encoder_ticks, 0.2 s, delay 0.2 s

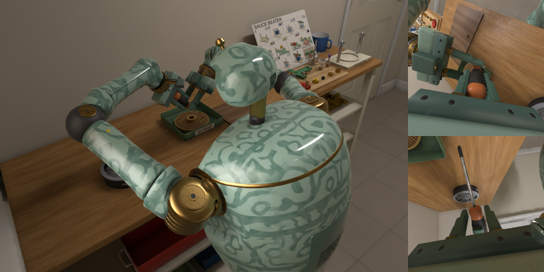R joints 85 46 -54 103 138 -89 -8, 504 -104 210, 1 76 -66, -100 0 -1, 37. L joints 126 17 -100 89 146 -62 88, 502 -82 235, 1 -63 -78, -13 77 -62, 29. Torso joints 254. Base. Camera -285 505 797, 61 -52 -59, -68 -73 -6
3018,2573,1433,3224,3622,1030,1953,37,3477,2245,912,3057,3704,1347,3048,29,254,0,0,2048

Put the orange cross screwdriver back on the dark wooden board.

3018,2573,1433,3225,3624,1030,1954,0,3475,2246,912,3057,3704,1347,3047,50,254,0,0,2048
